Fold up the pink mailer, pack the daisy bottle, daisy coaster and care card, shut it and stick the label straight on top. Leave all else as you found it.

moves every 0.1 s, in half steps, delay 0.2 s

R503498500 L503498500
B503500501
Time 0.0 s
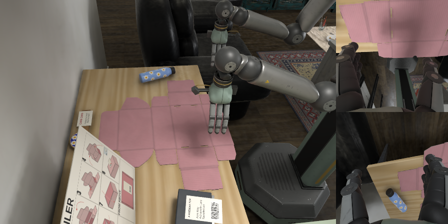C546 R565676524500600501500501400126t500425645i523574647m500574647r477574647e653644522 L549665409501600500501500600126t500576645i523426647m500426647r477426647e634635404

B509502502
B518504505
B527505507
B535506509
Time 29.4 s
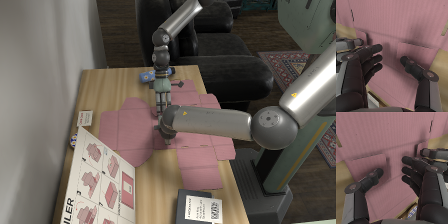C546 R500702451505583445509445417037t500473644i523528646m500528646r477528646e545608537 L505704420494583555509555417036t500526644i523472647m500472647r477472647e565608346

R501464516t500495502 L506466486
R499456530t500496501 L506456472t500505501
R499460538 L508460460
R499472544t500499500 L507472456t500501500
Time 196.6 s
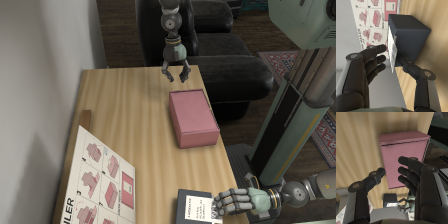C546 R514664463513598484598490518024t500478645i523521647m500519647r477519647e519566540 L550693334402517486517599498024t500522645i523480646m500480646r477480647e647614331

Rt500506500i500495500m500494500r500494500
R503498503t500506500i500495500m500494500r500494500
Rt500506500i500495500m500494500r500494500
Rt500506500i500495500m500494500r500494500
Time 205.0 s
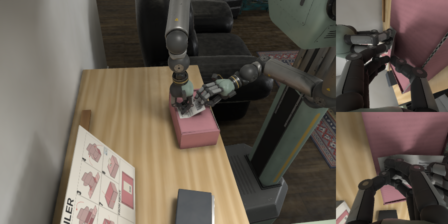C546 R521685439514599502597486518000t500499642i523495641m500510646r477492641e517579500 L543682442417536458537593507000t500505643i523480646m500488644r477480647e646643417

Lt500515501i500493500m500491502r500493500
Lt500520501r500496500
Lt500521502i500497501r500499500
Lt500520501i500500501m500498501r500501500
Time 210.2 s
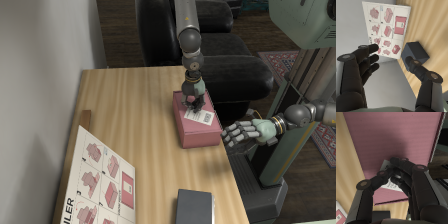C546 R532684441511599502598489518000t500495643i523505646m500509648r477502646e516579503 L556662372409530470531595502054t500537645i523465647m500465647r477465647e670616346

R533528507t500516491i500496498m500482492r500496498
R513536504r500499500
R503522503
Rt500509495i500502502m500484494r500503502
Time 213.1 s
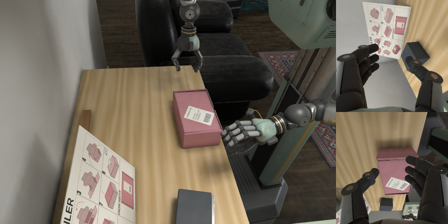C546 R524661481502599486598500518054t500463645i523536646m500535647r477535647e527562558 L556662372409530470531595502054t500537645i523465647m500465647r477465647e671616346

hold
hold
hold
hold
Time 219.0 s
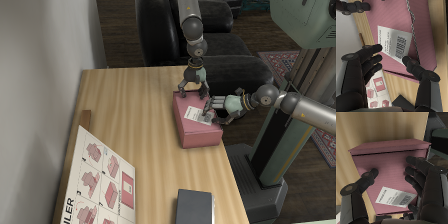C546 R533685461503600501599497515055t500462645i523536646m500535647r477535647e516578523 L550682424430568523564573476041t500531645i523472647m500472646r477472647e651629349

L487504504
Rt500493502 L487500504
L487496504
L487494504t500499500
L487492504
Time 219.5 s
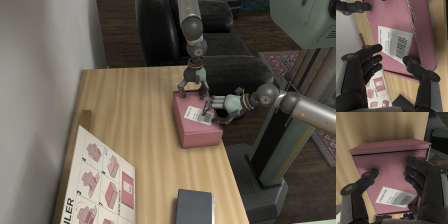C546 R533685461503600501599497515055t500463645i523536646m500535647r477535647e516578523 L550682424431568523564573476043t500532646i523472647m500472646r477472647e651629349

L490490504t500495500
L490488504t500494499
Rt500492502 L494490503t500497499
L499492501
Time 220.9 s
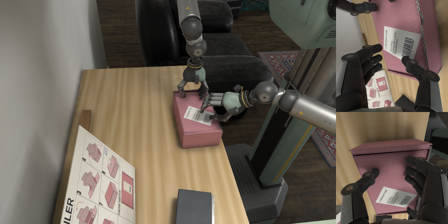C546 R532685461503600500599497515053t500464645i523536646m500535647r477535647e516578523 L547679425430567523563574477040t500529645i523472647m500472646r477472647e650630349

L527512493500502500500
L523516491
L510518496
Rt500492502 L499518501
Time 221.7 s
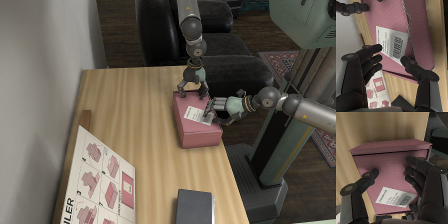C546 R532685461503600500599497515054t500464644i523536646m500535647r477535647e516578523 L551684424430567524563574476036t500526644i523472647m500472646r477472647e652628348

L479504507t500506502
L475506509501500501500t500506502
Rt500495501 L475508509t500506502
Rt500498501 L483508508
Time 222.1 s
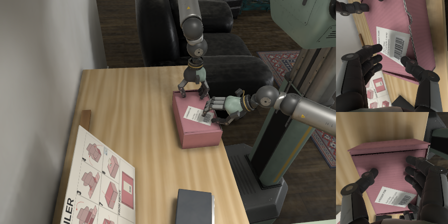C546 R533685461503600501599497515057t500460646i523536646m500535647r477535647e516578523 L549683424430568523563573476038t500528644i523472647m500472646r477472647e651629349

Rt500501501 Lt500507503
Rt500503501
Rt500505501 Lt500508503
Rt500506501 L490508507
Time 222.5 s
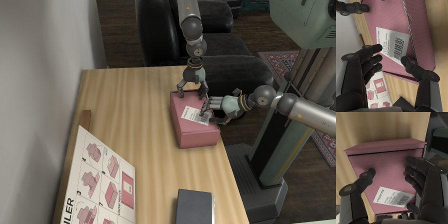C546 R532685461502600500599498515062t500456646i523536646m500535647r477535647e516578523 L548683425430568523564573476038t500528644i523472647m500472646r477472647e649630349

Rt500508500
Rt500509500 Lt500508503
Rt500510500 Lt500509503
Rt500510500
Rt500511500 Lt500509502
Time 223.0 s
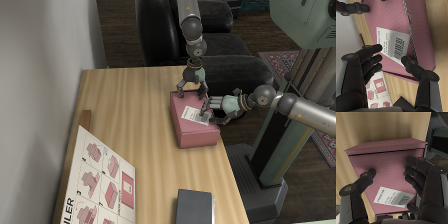C546 R532685461502600500599498515061t500457645i523536646m500535647r477535647e516578523 L548683425431568523564573476038t500528645i523472647m500472646r477472647e649630349

Rt500512500
Rt500513500 Lt500509502
Rt500513500
Rt500514500 Lt500509502
Rt500515499 L492508506
L492504506t500510502
Rt500515499
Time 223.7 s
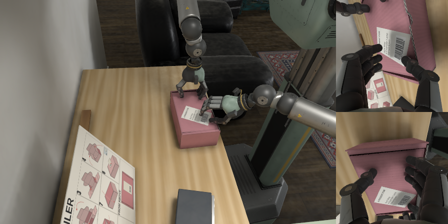C546 R531685461502600500599498515058t500459645i523536646m500535647r477535647e516578523 L547683425431568523564573476039t500529645i523472647m500472646r477472647e649630349

Rt500515499 L494504506
Rt500515499 L494504506t500507502
Rt500515499 L496504504
hold
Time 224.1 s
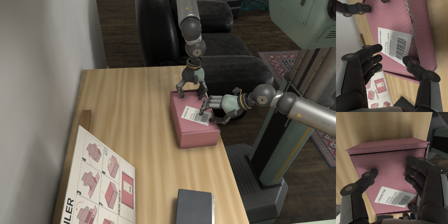C546 R531685460502600500599498515056t500462645i523536646m500535647r477535647e516578523 L547682425431568523564573476042t500532645i523472647m500472646r477472647e649630349

Lt500505501
Lt500504501
hold
Rt500511499 Lt500503501
Rt500510500 Lt500502501
Rt500509500
Lt500501500
Rt500508500
Lt500501500
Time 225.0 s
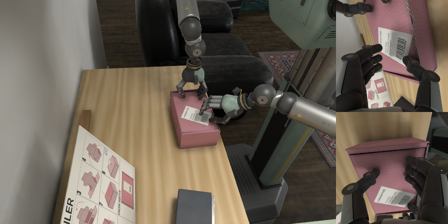C546 R531685460502600500599498515052t500465645i523536646m500535647r477535647e516578523 L547682425430568524563573476042t500532646i523472647m500472646r477472647e649630349

Rt500508500
Rt500507500 L494500506t500501501
L493498507t500500501
L490496507
Rt500506500 L490494507
L490492507t500497500
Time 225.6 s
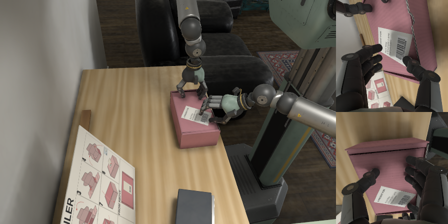C546 R531685460502600500599498515053t500465645i523536646m500535647r477535647e516578523 L547682425431568523564573476042t500532645i523472647m500472646r477472647e649630350

L490492507
Rt500505500 Lt500494499
Lt500492499
Lt500490498
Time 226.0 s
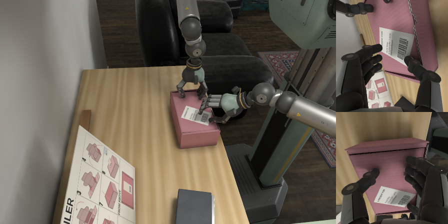C546 R531685460502600500599498515053t500465645i523536646m500535647r477535647e516578523 L546681425431568523564573476045t500535646i523472647m500472646r477472647e649631350

Rt500505500 Lt500489498
Rt500504500 Lt500488498
Lt500487498
Rt500504501 Lt500487497
Lt500486497
Lt500493498
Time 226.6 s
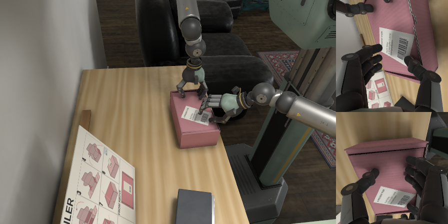C546 R531685460503600500599497515054t500464644i523536646m500535647r477535647e516578523 L546681425431568523564573476045t500535646i523472647m500472646r477472647e649631350

Lt500502501
Lt500506501
Rt500503501
R510516507m500501500r500501500 L501498501
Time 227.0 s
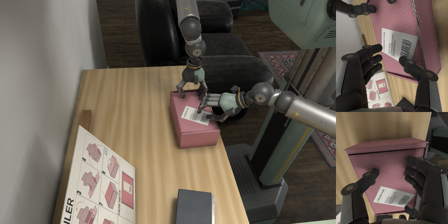C546 R531685460503600500599497515054t500464645i523536646m500535647r477535647e516578523 L545681426430567524563574476034t500524644i523472647m500472646r477472647e648631350

R510498507t500499501i500504500m500504500r500504500 L501482501t500505501i500497500m500497500r500497500
R508474508501502490500t500494501i500507500m500508500r500508500 L500462500501500499500t500508501i500493500m500493500r500493500
R501464516492528492500t500488500i500510500m500510500r500510500 L501466501510486487500t500511500i500490500m500490500r500490500
R497470528482562493500t500486500i500511500m500512500r500512500 L504486504521468470500t500511500i500489500m500489500r500489500
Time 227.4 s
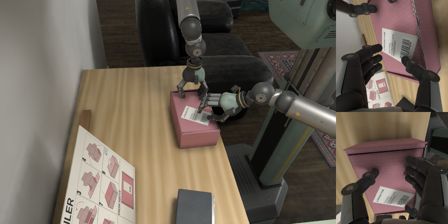C546 R532685461504600501599496516055t500463645i523536646m500536647r477536647e516578523 L545679426430567524563574476040t500529644i523472647m500472646r477472647e649631350

R497478540477578492500t500485499i500512500m500512500r500512500e537504622 L504496510525458463500
R496482541475582489500t500486499i500512500m500512500r500512500e548502624 L500498508527454462500r500496500e496532552
R499494535476580484500t500487499i500512500m500511500r500511500 L500500506524454465500
R503510528476580479500i500508500 L503500500521452465500
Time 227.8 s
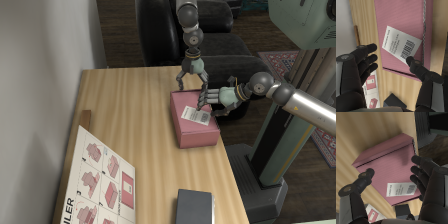C546 R532678466507599487597490478080t500451646i523548647m500549647r477549647e521577541 L546675426439576520578563500061t500540645i523461647m500461646r477461647e647634355

R506524511475576475500t500494500 L504502501520450463500
R510532499475574472500t500497500 L504502501517448466500
R511536492475574466500t500499500e547532541 L501500501513446467500
R510538487476570465500 L500500500511446469500e438518520
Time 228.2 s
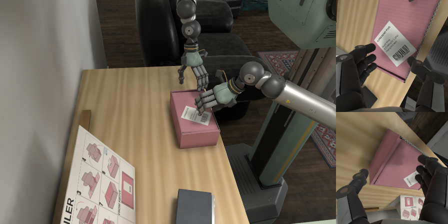C546 R531679471507594467570472435101t500440645i523559647m500559647r477559647e534581563 L546675427452587515585540535065t500542645i523459647m500459646r477460647e650642377

R508542483483548475500 L500502500511444469500
R508544480 L503502503507444470500
R507542482499502499500 L503500503504442470500
R504538484 L501500501500444472500
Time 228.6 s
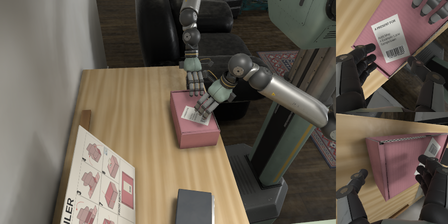C546 R533689469506584446516446417103t500439645i523560647m500559647r477559647e542589570 L546676427472596508565513575065t500542645i523459647m500459646r477460647e638646382

R504524490 L501500501499462482500
L503500500500486494500
L504500499
Ri500498500
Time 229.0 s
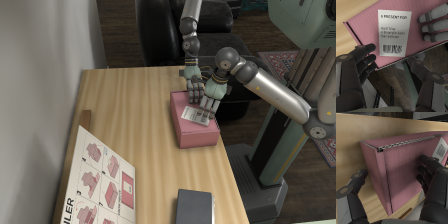C546 R533696466506583445515445418105t500439645i523561646m500561646r477562646e541593566 L546676428489599501534502594065t500542645i523459647m500459646r477460647e626647384

Rm500497500r500497501
Rr500496501
Ri500497501
Rm500497501 L501498496
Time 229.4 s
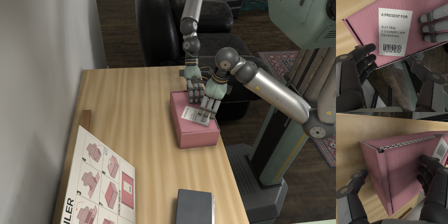C546 R534696466506583444515444418105t500439645i523561646m500562646r477562646e542594567 L547676428489599502533502595065t500542645i523459647m500459646r477460647e626647384

Rm500496501r500495501
Ri500497501
Rm500496501r500495501
Ri500497501r500495501
hold
Ri500496501m500496502r500494502
Lt500504501i500493501m500497501r500493501
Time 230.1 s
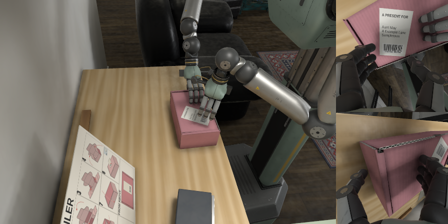C546 R534696465506583444515444418105t500438645i523561647m500561646r477561646e542594567 L547676428489599502533502594065t500542645i523459647m500459646r477460647e626647384

Lt500511503i500474500m500487503r500474500
Rm500495501r500494501 Lt500525502i500453492m500477502r500453492
Lt500529500i500455488m500475500r500455488
Lt500522498i500464483m500479497r500464483
Lt500511498i500482489r500480488
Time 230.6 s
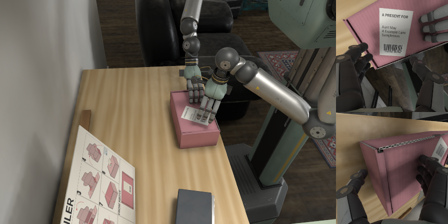C546 R534696465506583444515444419104t500438645i523560647m500560647r477561647e542594567 L547676428489599502533502594079t500548647i523444648m500451649r477445648e626647384

Lt500508497i500489492r500488492
Lt500505498i500495495
Ri500497500m500496500 Lm500499500
Lt500499500m500502500r500499499
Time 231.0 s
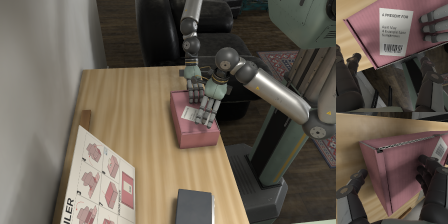C546 R534695465506583444515444419104t500438645i523560647m500560647r477560647e542594567 L547676428489599502533502594126t500572646i523400631m500427647r477399631e626647384

L503502500t500495500m500505500
L503506500t500492500m500509500
L501508499t500490500m500510500
L501506499t500489500m500510500
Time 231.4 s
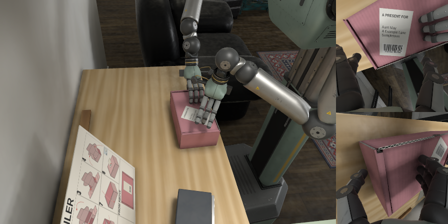C546 R534696465506583444515444419104t500438645i523560646m500560646r477560647e542594567 L547676428489599502533502594126t500573645i523402633m500429647r477399631e626647384

Ri500498501 L501506499t500491500m500511500
L501508499t500493500m500511500
L501508499t500494499m500512500
Rm500496501r500494501 L501506499t500494499m500511499
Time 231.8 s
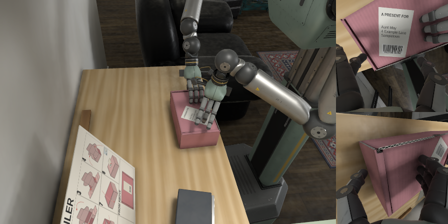C546 R534696465506583444515444419104t500438645i523560646m500560646r477560647e542594567 L547678428489599502533502594102t500562645i523402633m500441647r477399631e627647384

L501506499t500493499m500511496
L501506499t500492500m500505499
L503508497t500491500m500504497
L504508499t500491497
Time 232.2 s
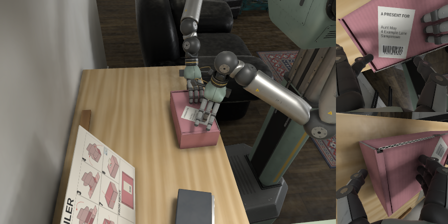C546 R534696465506583444515444419104t500438645i523560647m500560646r477560646e542594567 L547680428489599502533502594082t500555645i523402633m500455645r477399631e628647385

L503506500t500499499m500504499
L501506499t500494500i500497498m500513497r500501500
L501506499t500501502i500495496m500499500r500498498
L501506499t500497499
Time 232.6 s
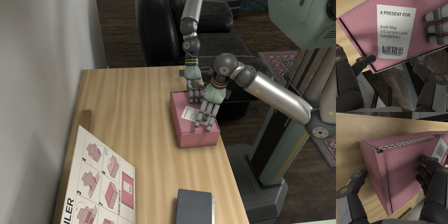C546 R534696465506583444515444419104t500438645i523560647m500560646r477560646e542594567 L547681428489599502533502594069t500547644i523402633m500459643r477399631e628647385

L501504499t500495500i500498498m500499500
Lt500488499i500502501m500513498r500500499
Rm500496502 Lt500499497i500499499m500498500r500497497
Lt500502498i500496496m500494501r500496496
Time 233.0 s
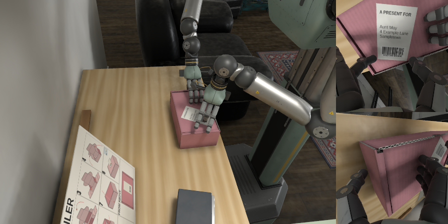C546 R534696465506583444515444419104t500438645i523560647m500560646r477560646e542594567 L547683428489599502533502594065t500544644i523399630m500461643r477400632e629647385

Lt500504497i500496496r500495496
Li500496496r500497498
Rm500496501 Lr500496496
Lr500498498
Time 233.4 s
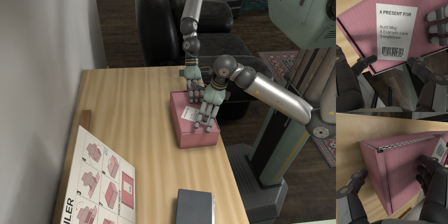C546 R534696465506583444515444419104t500438645i523560647m500560647r477560646e542594567 L547683428489599502533502594064t500542642i523400632m500461643r477401632e629647385

Lr500497497
hold
Rm500496500
hold
R504510499 L503502500t500504504m500496503
R504512499 L503504503t500507504m500493503
R504516499 L503508503m500494503
R504518496i500497500 L501512499
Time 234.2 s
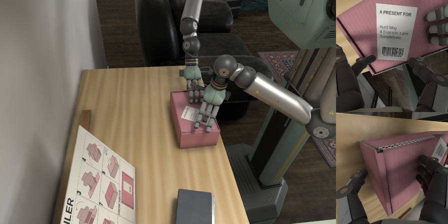C546 R534696465506583444515444419104t500438645i523560647m500560646r477560646e542594567 L547683428489599502533502594067t500543641i523401632m500458644r477400631e629647385

R504518496m500495501r500493502 L501514499
L500512497
Rr500492502 L500510497
R506516497m500494502 L501508499
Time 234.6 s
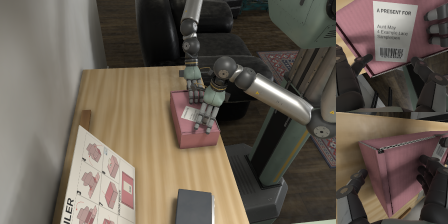C546 R533696465506582442515442420105t500438645i523561646m500561646r477561646e542594567 L547686428489599502533502594080t500550645i523401632m500452646r477400631e630647385

L501506499
Ri500495502r500491503
Rm500493502
hold
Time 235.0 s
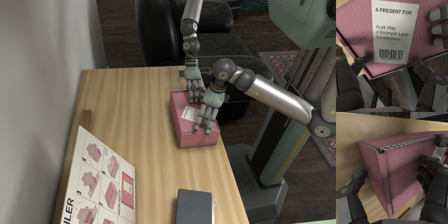C546 R534696465506581442515442420105t500439645i523561646m500561646r477561646e542594567 L547687429489599501533502594080t500550645i523401632m500451646r477400631e630647385

Rr500490502 L501504496501500499500
Rm500493502r500490502
Ri500494502
Rm500493502r500490502 Lm500500501
Rm500492502
